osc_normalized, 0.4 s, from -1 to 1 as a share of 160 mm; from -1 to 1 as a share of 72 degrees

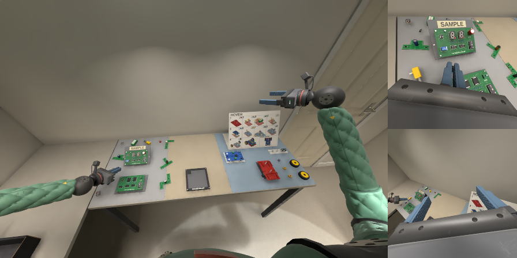R 674 -432 533, 74 58 -34, 61 -79 -1, 110. L 633 421 99, 73 -37 -58, -45 -89 0, 5. Base. Camera 142 -8 841, 74 -8 -67, -11 -99 0

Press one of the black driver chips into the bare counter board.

[0.001, 0.002, 0.000, 0.000, 0.000, 0.000, -1.00, -0.107, -0.061, -0.006, 0.011, 0.017, -0.185, 1.00, 0.000, 0.000, 0.000]
